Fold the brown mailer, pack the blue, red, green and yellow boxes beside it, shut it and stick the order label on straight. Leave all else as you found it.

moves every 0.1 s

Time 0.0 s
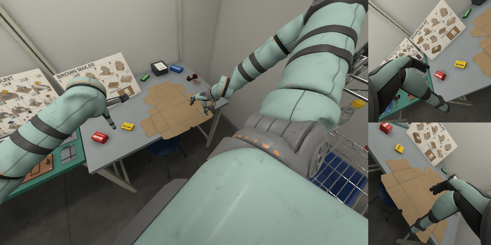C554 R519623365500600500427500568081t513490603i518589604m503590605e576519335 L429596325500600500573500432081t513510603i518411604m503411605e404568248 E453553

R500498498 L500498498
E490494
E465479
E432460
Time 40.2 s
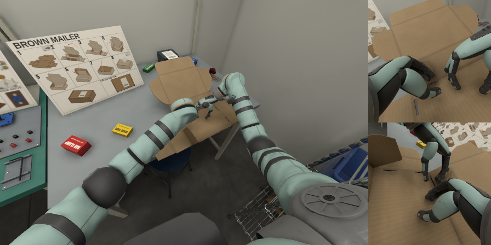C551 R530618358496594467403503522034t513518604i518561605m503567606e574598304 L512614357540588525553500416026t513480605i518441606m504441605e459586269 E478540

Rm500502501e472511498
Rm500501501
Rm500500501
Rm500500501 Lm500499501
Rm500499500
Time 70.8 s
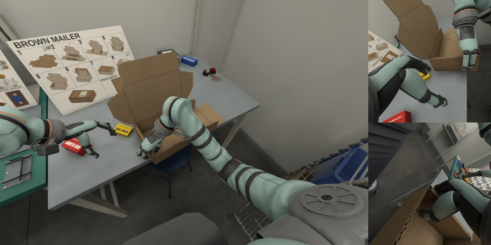C551 R478612305490599505419495441026t512520604i518558606m503558605e550612291 L444595303536593489472500404069t513502604i518420605m503420605e374547230 E478540

R501461500500501500500m500501500e500479528
R503457501499503500500e499476529
R506468503498509500500
R509483506497514500500
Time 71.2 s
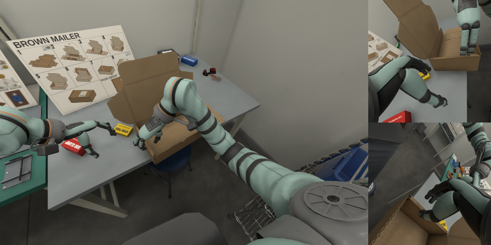C551 R479597306490599505417495444027t512520604i518560606m503559605e552603302 L444595303536593489472500404069t513502604i518420605m503420605e374547230 E478540

R510492507496516500500
R510497506496517501500
R510498506497517500500e509506494
R510498506496517500500
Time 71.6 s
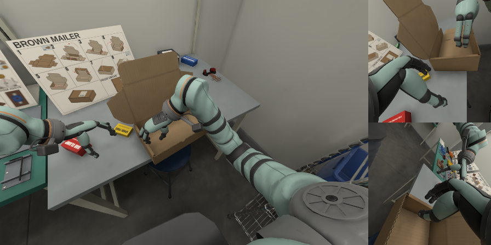C551 R483594309491600502405492470028t512520604i518560606m503559605e557604301 L444595303536593489472500404069t513502604i518420605m503420605e374546230 E478540

R509498506496517500500
R510499506497517500500
R510499506497517500500e508503496
R509498506497517500500i500499500e507503496
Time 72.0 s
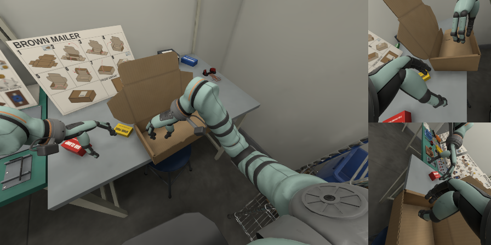C551 R487594312491600498400491497028t512520604i518560606m503559605e561605299 L444595303536593489472500404069t513502604i518420605m503420605e374546230 E478540

R509498506497517500500e508501498
R510498506497517499500e508500498
R510498505497517500500
R509498505497517500500
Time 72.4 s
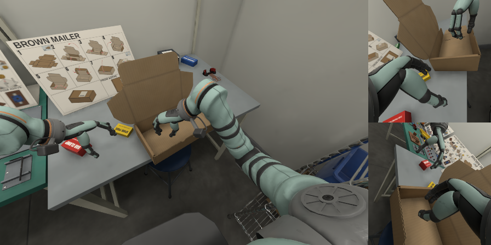C551 R491594315490599496403492524027t512520604i518559606m503559605e566605298 L444595303536593489472500404069t513502604i518420605m503420605e374547230 E478540

R509499506496517500500
R509499506496517500500
R510498506497516500500e507498501
R510498506497516500500e506498501
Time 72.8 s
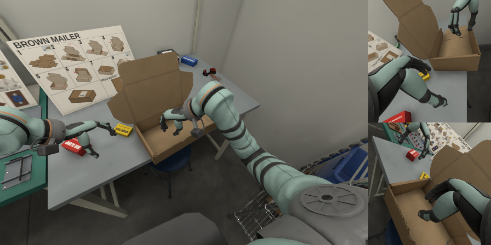C551 R494594317489599493411494546027t512520604i518559606m503559605e570604299 L444595303536593489472500404069t513502604i518420605m503420605e374547230 E478540

R510498506497517500500e507496502
R512498507497517500500e509495502
R515498509496517500500e511495500
R519498511496516501500e514496498
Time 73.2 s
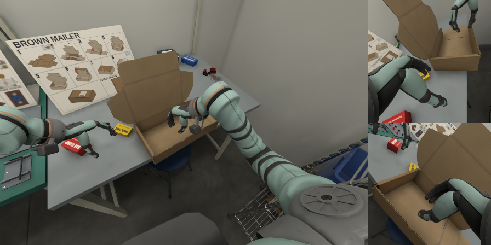C551 R499594321487599491426497567027t512520604i518559606m503559605e575602299 L444595303536593489472500404069t513502604i518420605m503420605e374546230 E478540

R527499515495514503500e519499492
R536500519494512504500e523503486
R542500522494508505500e522505482
R543500522495504506500e519507481
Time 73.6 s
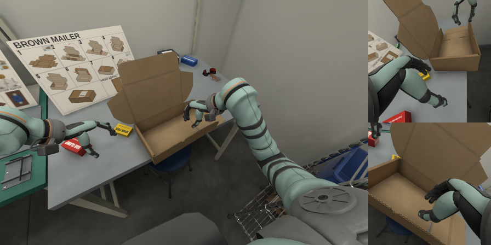C551 R514594330478596484442500581027t512520604i518559606m503559605e584603293 L444595303536593489472500404069t513502604i518420605m503420605e374547230 E478540

R536500519497503506500
R526500514498502504500
R514500507
R504499501500500500500
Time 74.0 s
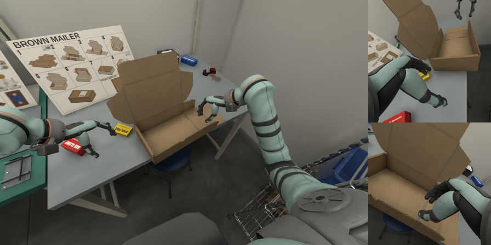C551 R526594336471594481444500583027t512520604i518559606m503559605e589604288 L444595303536593489472500404069t513502604i518420605m503420605e373547230 E478540

R500498499500500500500
hold
R498500499
R491506501499498501500
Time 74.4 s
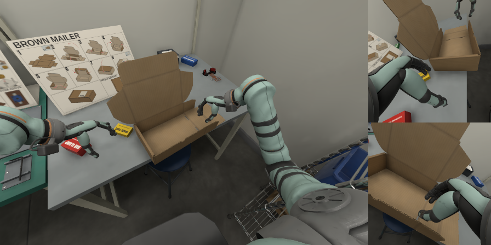C551 R525595336471594481444500583027t512520604i518559606m503559605e589604288 L444595303536593489472500404069t513502604i518420605m503420605e373547230 E478540

R484513503499497502500e479512499
R485522502499497502500e475519491
R489529500e478521482
R497527497e486517480
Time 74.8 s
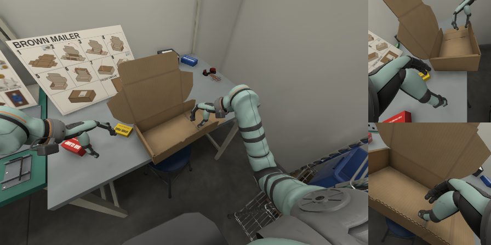C551 R519606337470593478441500581027t512520604i518559606m503559605e581611284 L444595303536593489472500404069t513502604i518420605m503420605e374547230 E478540

R503520494e493513481
R506510491
R507502489500500500500
R508499488
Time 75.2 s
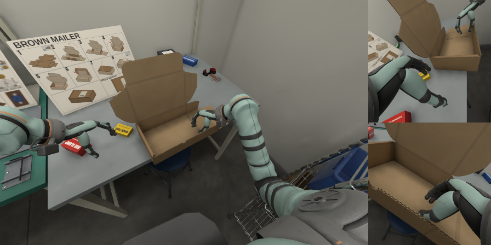C551 R522610334470593478441500581027t512520604i518559606m503559605e581615277 L444595303536593489472500404069t513502604i518420605m503420605e374547230 E478540

R508498489
R505499493
Rt501500501
hold
hold
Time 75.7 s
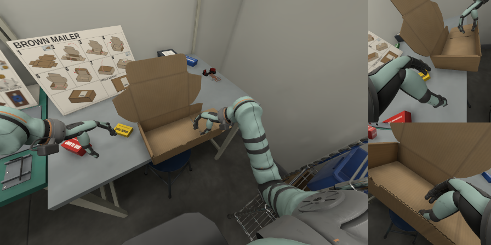C551 R523610331470593478441500581027t513520605i518559606m503559605e583615275 L444595303536593489472500404069t513502604i518420605m503420605e373547230 E478540

Re495502501
Re484506499
Re474509498
Re471509498
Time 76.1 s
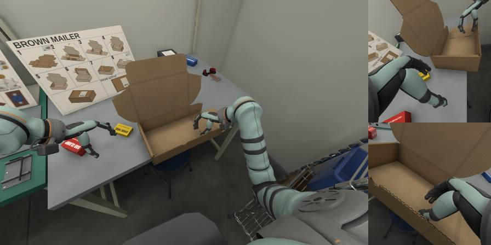C551 R524610332470593478441500581027t513520605i518559606m503559605e577618274 L444595303536593489472500404069t513502604i518420605m503420605e373547230 E478540

Re479506499
hold
hold
R507497508500505502500 L514498498500496501500
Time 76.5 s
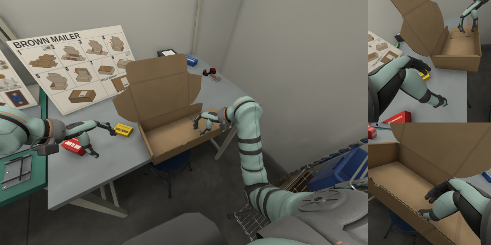C551 R524610331470593478441500581027t513520605i518559606m503559605e572619274 L444595303536593489472500404069t513502604i518420605m503420605e374547230 E478540

R514496518500510504500 L527498497500492502500t500501500i500499500m500498500
R525498521499508505500e500499503 L538498499500489503500
R535500521498504506500e506497504 L545497504500487504500t500502500i500498500
R540501522498502507500e512494507 L547498512499486505500
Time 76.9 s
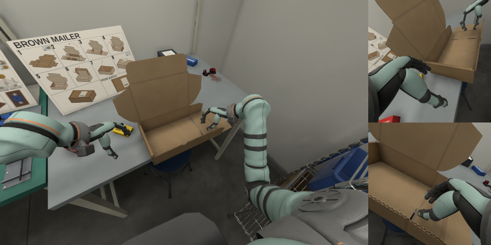C551 R534610341460590480450498587027t513520605i518559606m503559605e574618275 L460595304533594494487498401072t513503604i518418605m503418605e379548243 E478540

R542501521499501507500e515493508 L545499519499486505500t500502500i500498500m500499500
R542502515499500507500e516493505 L543499522498487506500i500499500
R540502506499500507500e516495500 L543499523497487506500i500499500m500498500
R531504488500500506500e512501486 L542499524498487506500
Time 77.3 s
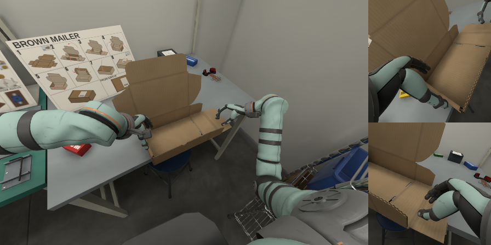C551 R551611347450584478451494587027t513520605i518559606m503559605e581615276 L479595314526597497508494400076t513505604i518416605m503417605e399545266 E478540

R520507474501500504500e507508474 L540502523498487506500t500501500
R503507475501500502500 L531512517498490505500
R490506484 L520525511499493503500
R489502493 L508533506
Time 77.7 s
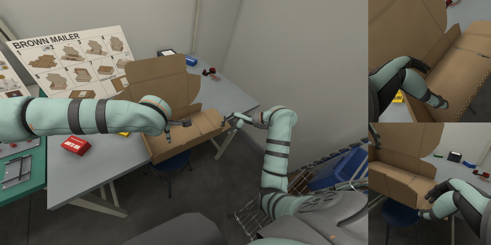C551 R554615339447582479451491587027t513520605i518559606m503559605e581619267 L492601322518598497523493403077t513506604i518416605m503416605e418545277 E478540

L501537501
L499533498
L499526498
L500519498
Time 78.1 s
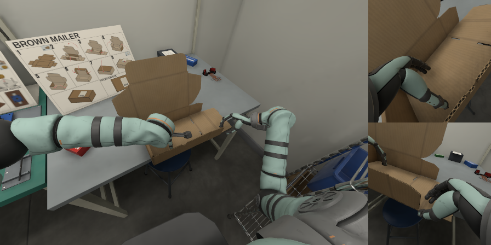C551 R553615338447582478451491587027t513520605i518559606m503559605e581619266 L493616323519598497524493403077t513506604i518416605m503416605e421556277 E478540

L500512499
L499506499
R499499499 Lm500499501
hold
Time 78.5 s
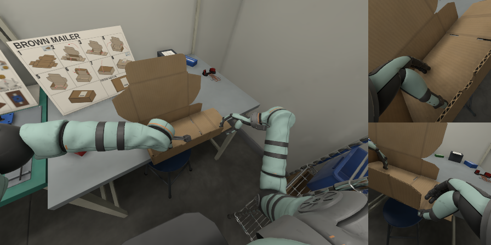C551 R553615338447582478451491587027t513520605i518559606m503559605e581619267 L493619323518598499524494403077t513506604i518416605m504416604e421558278 E478540

hold
Lm499499502
hold
R499498499 Lm499498502
R498498499
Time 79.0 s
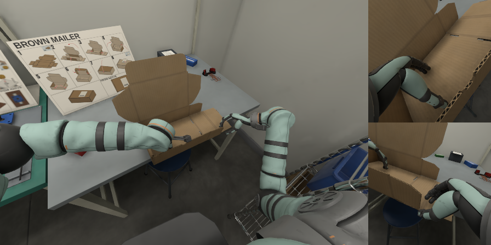C551 R553615338447582478451491587027t513520605i518559606m503559605e580619267 L493618323518598499524495403077t513506604i518416605m504417605e421558278 E478540

hold
R499499500
Lm499497501
hold
R493499497
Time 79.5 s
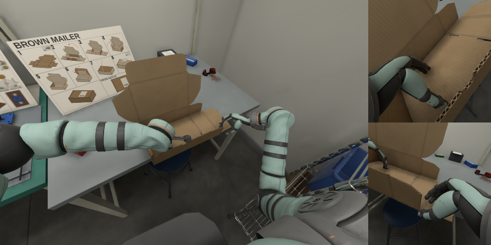C551 R552615338447582478451491587027t513520605i518559606m503559605e580619267 L493618323518598500524495403077t513506604i518416605m504417605e421558278 E478540

R482500491e487506494
R474500497500500499500
R472500514499500497500 Lm499496501
R469500522498500494500e481496526
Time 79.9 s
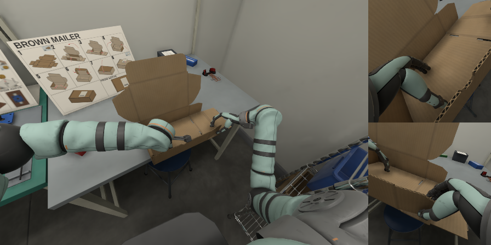C551 R541616341450583477451494587028t513519605i518559606m503559605e574621269 L493618323518598499524495403077t513506604i518416605m504416605e421558278 E478540

R464499520497501492500t500500499e478495526
R460498511497501492500t500501499e479496519
R459498498497500492500e481499510
R463498485498500492500e485502502
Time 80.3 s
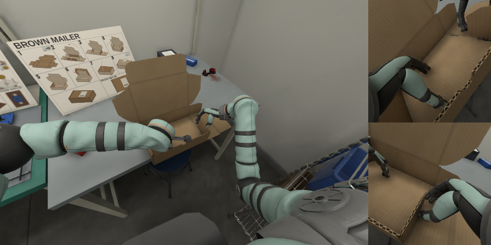C551 R527616344459587473451504587028t512518604i518559606m503559605e565619277 L493618323518598500524495403077t513506604i518416605m503417605e421558278 E478540

R469499475498500492500e491504494 Lm499495501
R478500470497500493500t501502500e497504491
R489500471497499494500e502503490
R496500479498499496500t501500500e504502493
